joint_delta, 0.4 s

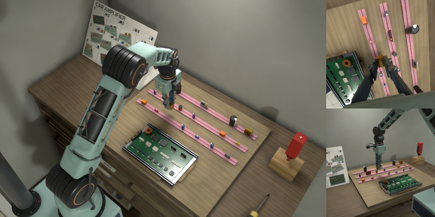R joints 1 39 14 91 -14 46 -70, 587 89 118, 8 0 -100, 100 -1 8, 21. Torso joints 381. Base. Camera -132 -469 1170, 49 41 -77, 63 -77 0

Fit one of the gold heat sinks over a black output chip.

R589416511645517466431490
